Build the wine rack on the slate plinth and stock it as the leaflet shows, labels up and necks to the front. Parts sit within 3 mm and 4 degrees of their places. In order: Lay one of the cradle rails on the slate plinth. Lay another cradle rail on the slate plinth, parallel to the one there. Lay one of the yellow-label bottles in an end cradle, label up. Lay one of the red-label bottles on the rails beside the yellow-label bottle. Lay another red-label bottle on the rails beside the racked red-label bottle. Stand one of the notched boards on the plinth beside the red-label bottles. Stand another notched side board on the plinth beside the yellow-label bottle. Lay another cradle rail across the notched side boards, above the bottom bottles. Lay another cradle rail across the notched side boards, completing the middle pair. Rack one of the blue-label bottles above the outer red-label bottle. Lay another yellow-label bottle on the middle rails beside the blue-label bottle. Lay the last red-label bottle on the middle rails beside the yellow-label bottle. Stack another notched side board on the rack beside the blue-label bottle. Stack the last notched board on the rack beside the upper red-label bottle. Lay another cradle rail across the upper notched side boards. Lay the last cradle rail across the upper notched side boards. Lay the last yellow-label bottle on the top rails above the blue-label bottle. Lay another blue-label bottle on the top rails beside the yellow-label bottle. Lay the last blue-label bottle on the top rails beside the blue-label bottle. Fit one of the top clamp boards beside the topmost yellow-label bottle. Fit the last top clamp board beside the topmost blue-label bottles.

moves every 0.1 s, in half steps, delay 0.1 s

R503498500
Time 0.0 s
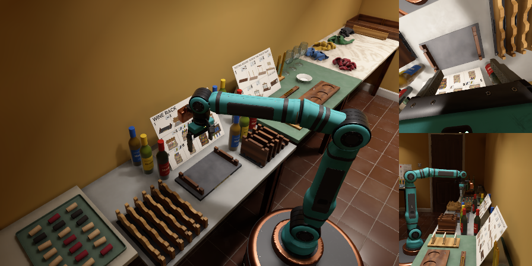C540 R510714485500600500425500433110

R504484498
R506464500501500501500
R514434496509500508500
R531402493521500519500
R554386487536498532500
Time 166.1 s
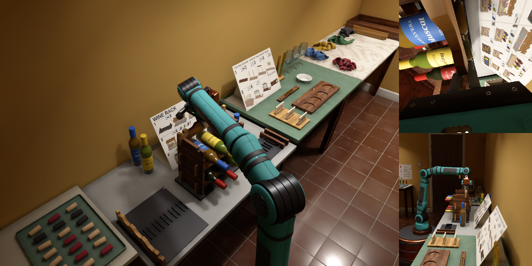C540 R513703507524594525428500569014

hold
R500496497
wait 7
R500498497500500500512
hold
hold
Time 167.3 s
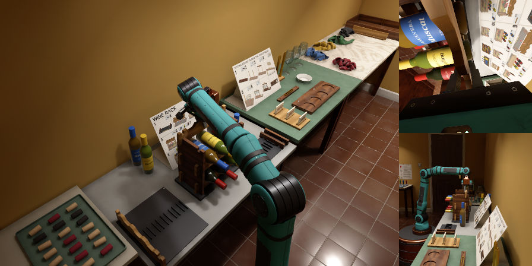C540 R513703507524594525428500569026

hold
R500492497
R500474497
R497450494
R488422484501496501500
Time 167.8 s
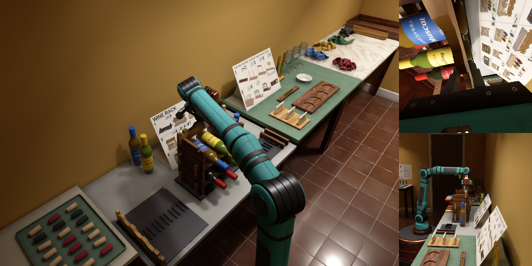C540 R513702507524594525428500569025

R471404464501492501500
R443400432503482503500
R420412403503470503510
R401440376503460503500
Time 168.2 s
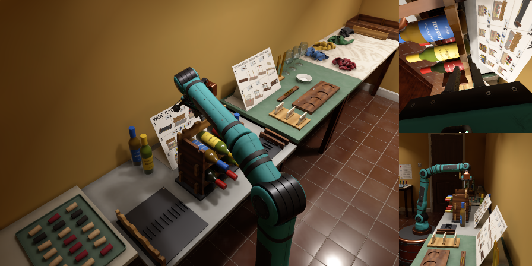C540 R508689502522594526425499566025

R394474359503450503500
R395514354501444502500
R401546350500440500500
R409574354498438501500
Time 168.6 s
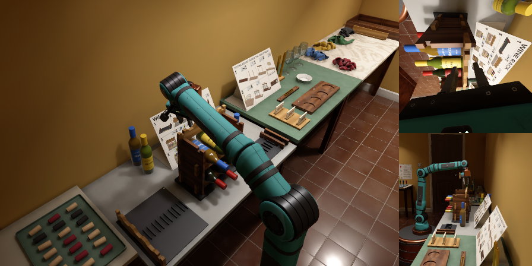C540 R493685482514594532411498546035

R414592357498438501500
R421608363498438501500
R426616365498438501500
R428620368498438500500
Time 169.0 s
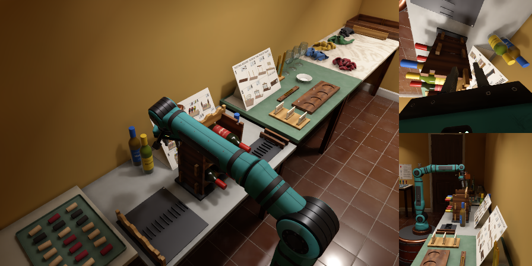C540 R480698462504594535401499516035

R429624368498438500500
R430624367498438500500
R431626367498438500500
R431624367498438500500
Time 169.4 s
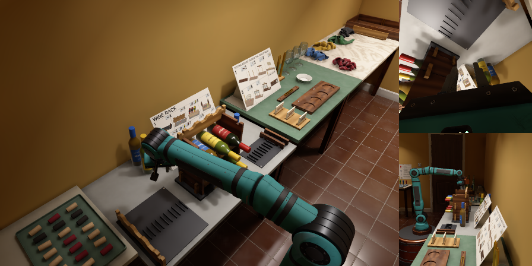C540 R469716443494594534401500485035

R432626369498438500500
R431626367499438502500
R433626369499440502500
R435622373499442502500
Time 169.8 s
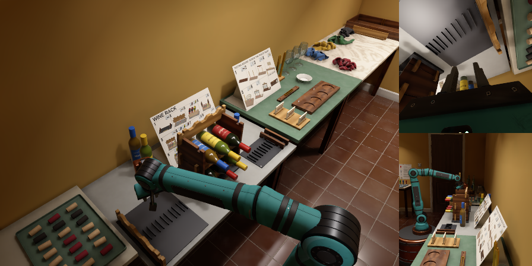C540 R459734424485594531411501455035

R441614383498446499500
R454596403498456499500
R466574426497466500500
R481546455
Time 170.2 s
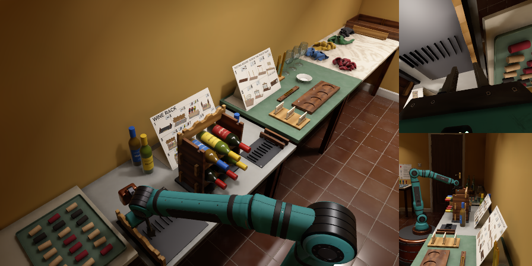C540 R450750407478594526426501433035

hold
hold
hold
R501500499
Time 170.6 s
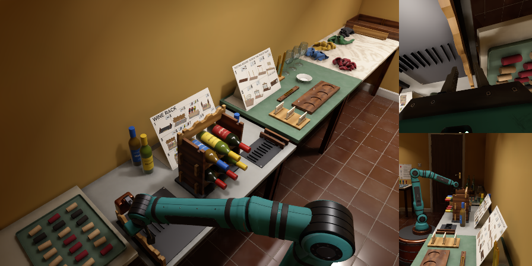C540 R448755403476594524430500428035

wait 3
R503498500
hold
hold
R503498500
hold
hold
R503518500
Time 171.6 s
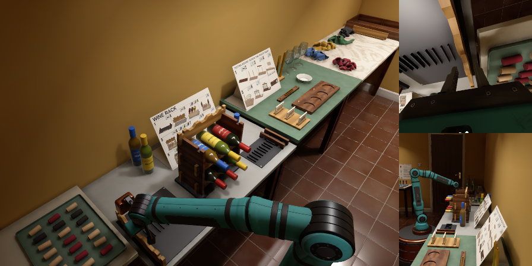C540 R448755403476594524430500428035

R503540500501498501500
R501564501
R500574500
R500566500
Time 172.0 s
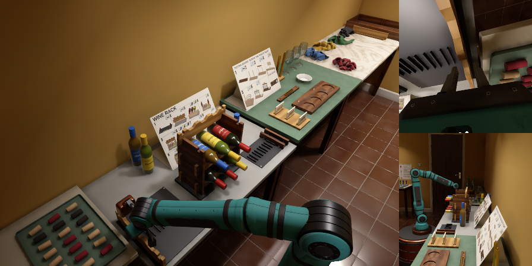C540 R448761403475594524431500428035

R501550499500500500464
R503528500
hold
R503504500
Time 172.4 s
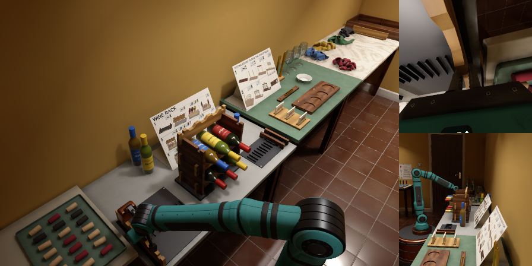C540 R448768403475594524431500428014

R503500500
R503484500
R503460500
R501424499
R504392501500502500500
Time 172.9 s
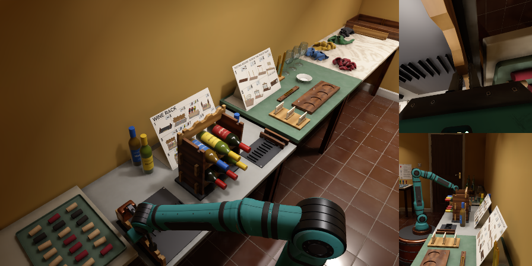C540 R448766403475594524431500428013

R517372517500510500500
R529364536499520501500
R545360557499530504500
R553356571499536504500
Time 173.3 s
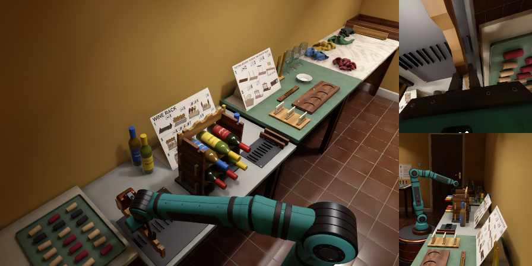C540 R451746407477594525426499433013

R561354579499540504500
R564352583497542503500
R564352585498544503500
R567352584499544504500
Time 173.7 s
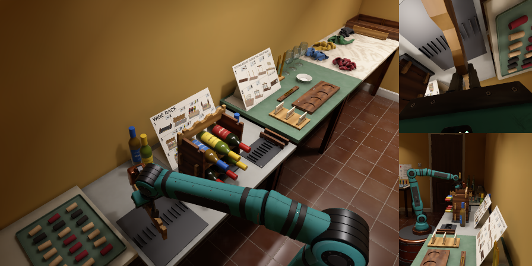C540 R458728417479594527415496447013

R568352586500544504500
R569352584500544504500
R572354584500544504500
R575356584500544504500
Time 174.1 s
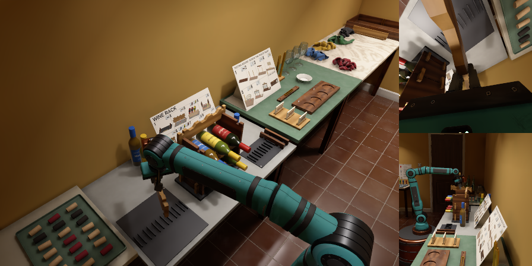C540 R468706430483594530406494468013

R584362587501546504500
R591370591501550504500
R601384597502556502500
R612404605502560500500
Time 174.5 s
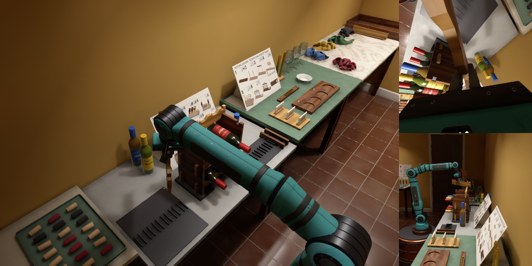C540 R480686443488594533401491491013

R622432613500562496500
R630460618500564494500
R634492619499566492500
R635516618498564490500
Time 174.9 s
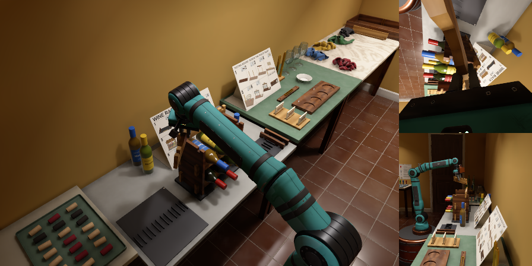C540 R497676459499594535403491522013

R634538615497562490500
R632552612497560491500
R626562605498556490500
R615566594498550492500
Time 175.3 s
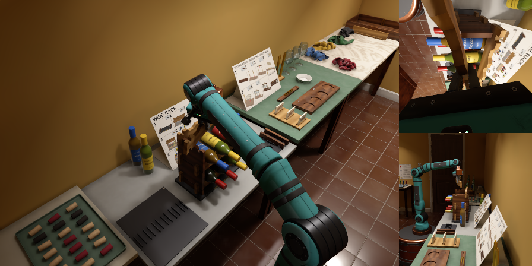C540 R519683478515594530416496554013

R591562575497540492500
R566552553498528494500
R540536529499518496500
hold
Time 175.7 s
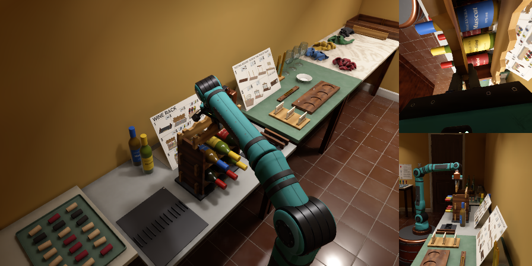C540 R530691487523594526426499567013

hold
R503500500
hold
hold
R501504501
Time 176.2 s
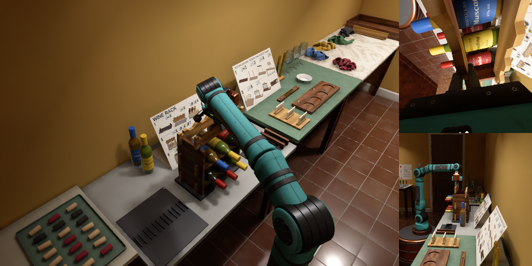C540 R531692489524594525428500570013

R501512501
R503522503
R503530500
R501534499
